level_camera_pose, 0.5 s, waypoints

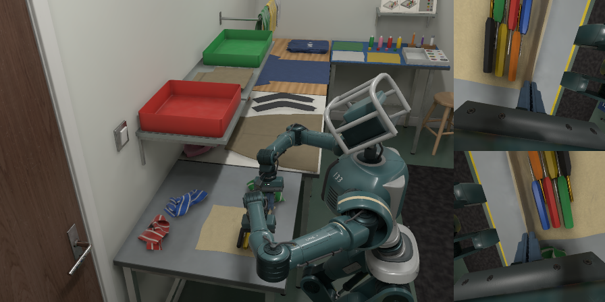R 148 1040 1322, 8 98 -21, -96 13 23, 2. L 101 1039 1120, 16 98 14, 97 -13 -22, 2. Base. Camera 1095, -1 51 86, 100 3 0
R537760580508598479404513523002 L525760530516598514597487478002 B500500500

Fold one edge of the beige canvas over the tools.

R529758582524594475407530523004 L517758532533594509593470479005
